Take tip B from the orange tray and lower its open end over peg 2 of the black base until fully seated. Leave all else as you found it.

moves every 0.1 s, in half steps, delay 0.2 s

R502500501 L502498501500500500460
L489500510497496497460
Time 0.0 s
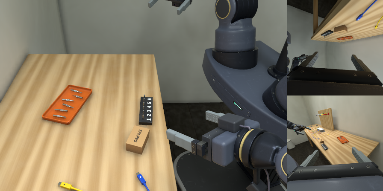C538 R522585485446526420418502557110e572499504 L527599351442535573420490441110e603514324

L470502526495492491460
R502498501 L447504544490486482500
L426506561487480476500
L412510572485478471460
L409514573483476470460
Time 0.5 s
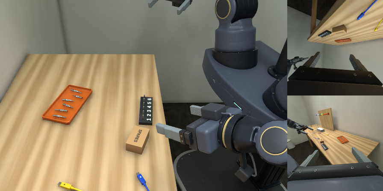C538 R522585485446526420418502557110e572499504 L516600360440547565425495434083e599511329

L409518573483476470460
L412522572484476473460
L413524570484476473473
L420528564484476473500
L420532564484476473500
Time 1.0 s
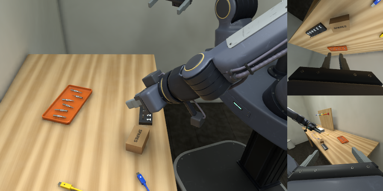C538 R522585485446526420418502557110e572499504 L492606380445571544440503420013e579509346

L418540563484476473500
L420548564484476473500
L422556563482476472500
L431560554483478475500
L445558543486480478500
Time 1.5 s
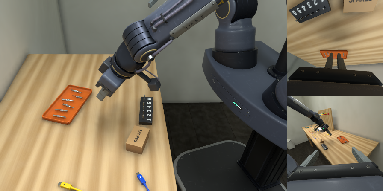C538 R522585485446526420418502557110e572499504 L471618398459588522460503409013e557518389

L462546529490484482500
L476534520492490488500
L487520509496494494500
L497508503
hold
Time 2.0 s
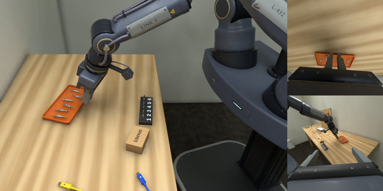C538 R522585485446526420418502557110e573499504 L461629406471595509471500404013e547537406

L503498499
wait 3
L503496497
hold
hold
L503498499
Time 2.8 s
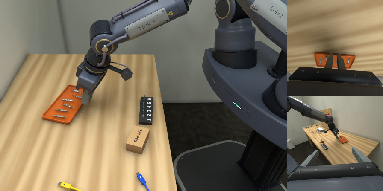C538 R522585485446526420418502556110e572499504 L461629406470595509472500404013e547537406

hold
L498498499501502503500
L470496504508508521500
L436496506515516544500
L426502503520518553500
L434506500518518548500
L459504499512510532500
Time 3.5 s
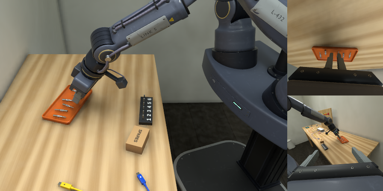C538 R522585485446526420418502556110e572499504 L449629407449583521462501407013e544536395

hold
hold
hold
hold
hold
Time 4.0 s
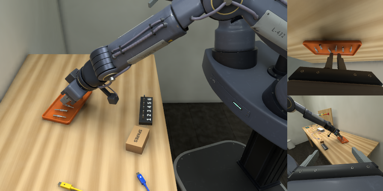C538 R522585485446526420418502557110e572499504 L444630407439575528458500409013e542539384

L503508497
L503518497499500502500
L503520497
L503514499
L503508499
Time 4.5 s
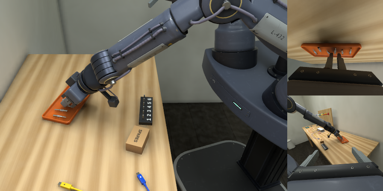C538 R522585485446526420418502556110e572499504 L444633407439574528458500409013e541540383

L503506499
hold
hold
L503500499500500500487
hold
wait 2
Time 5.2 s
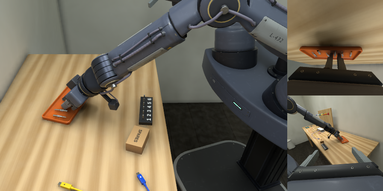C538 R522585485446526420418502556110e572499504 L444635407439574528458500409013e540541382

hold
hold
hold
hold
L503486499
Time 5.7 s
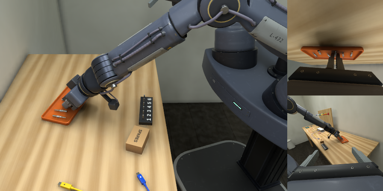C538 R522585485446526420418502556110e572499504 L444635407439574528458500409006e540541382

L505470498498502499500
L515452496488512503500
L528444493475526506500
L539446492458542509500
L547452489446556512500
L552464487441558513500
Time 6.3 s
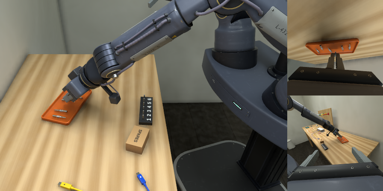C538 R522585485446526420418502556110e572499504 L448625406440576526446486417006e546531384

L558470485441560513500
L561476486439560514500
L563482487439560514500
L564488490441560513500
L562490489441560513500
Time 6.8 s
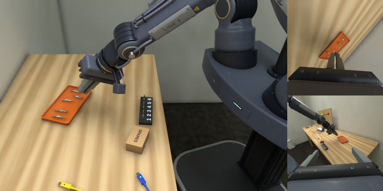C538 R522585485446526420417502556110e572499504 L463616402441579516420445476006e557517386

L565494488440560514500
L564498490441558513500
L564502490439560514500
L563506492440560514500
L565508493441558513500
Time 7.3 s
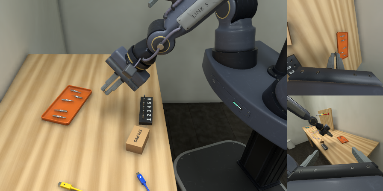C538 R522585485446526420417502556110e572499504 L480615399436577506437443552006e568509392

L565510493441558513500e532500574
L562514494443558513500
L562518494443558513500
L549514494456544510500
L531508495470528508500
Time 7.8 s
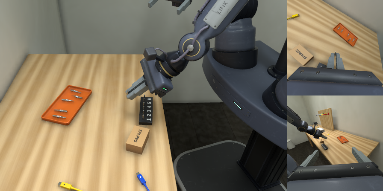C538 R522585485446526420417502556110e572499504 L497618397429570504487481597006e576510410

L515504496485514504500
L507502499
hold
hold
hold
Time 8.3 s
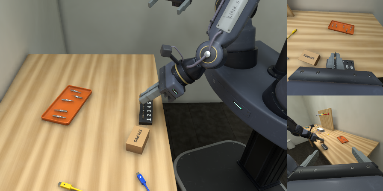C538 R522585485446526420418502556110e572499504 L502620397426567505507501600006e578513417

hold
L512512497
L522524495502498501500
L518526495
L508520497500498500500
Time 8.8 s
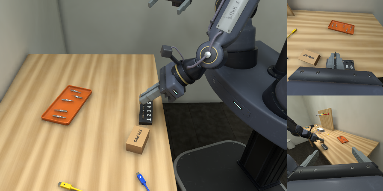C538 R522585485446526420418502556110e572499504 L504622396426567504506500600006e576515419

L505512498
L503502499
hold
hold
hold
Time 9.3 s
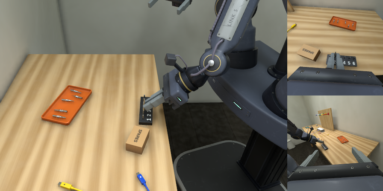C538 R522585485446526420418502556110e572499504 L505626396426567504505500600006e574518421

L502504501
L502508501
L503510499
L503510499
L501510498
L501510498
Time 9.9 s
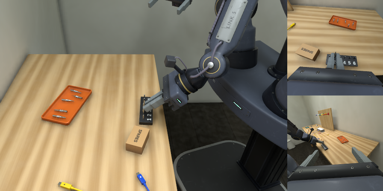C538 R522585485446526420418502557110e572499504 L505628396426567504505500600006e573520422

L503510499
L503510499e495514511
L503510499e495514511
L503508499e494512508
L503504499
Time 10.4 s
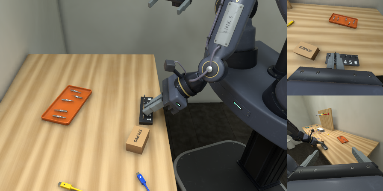C538 R522585485446526420418502557110e572499504 L505631396426567504505500600006e571523424

hold
hold
L501500498500500500500
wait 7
L503498499500500500510
L503498499500500500507
hold
hold
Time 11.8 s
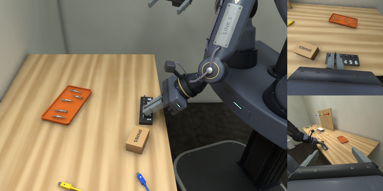C538 R522585485446526420418502556110e572499504 L505631396425567504505500600006e571523425

hold
L507492499500500500497
L516482499
L532466497
L549454498500500500529
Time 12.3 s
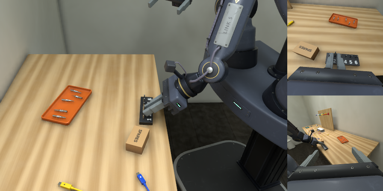C538 R522585485446526420418502556110e572499504 L506630396426567504505500600011e573522424

L561448497
L563452496
L556460497e566460486
L543474498e550474492
L523486497e528488496
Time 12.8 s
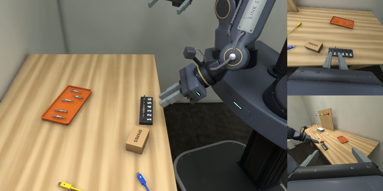C538 R522585485446526420417502556110e572499504 L520618395426567504505500600035e589509420

L510494498e512496499
Le502500501
hold
hold
hold
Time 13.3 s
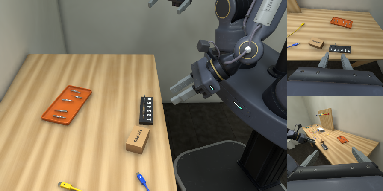C538 R522585485446526420418502556110e572499504 L524615395426567504505500600040e593507419

hold
hold
hold
hold
hold
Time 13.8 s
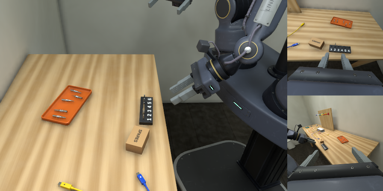C538 R522585485446526420418502556110e572499504 L524615395426567504505500600040e593507419

hold
hold
hold
hold
hold
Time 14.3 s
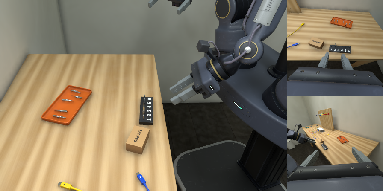C538 R522585485446526420418502556110e572499504 L524615395426567504505500600040e593507419

done
